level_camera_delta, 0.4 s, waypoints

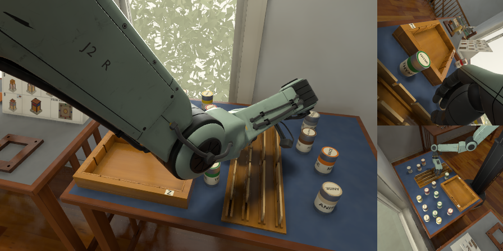R 143 526 581, 8 94 34, -97 0 24, 14, tips 19 40 149, 31 73 150, 8 73 150, -14 48 80. Base. Camera 622, -2 61 79, 100 3 0

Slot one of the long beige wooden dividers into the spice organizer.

R502541500500501500501t500501500i500500500m500499500r500500500 B500500500
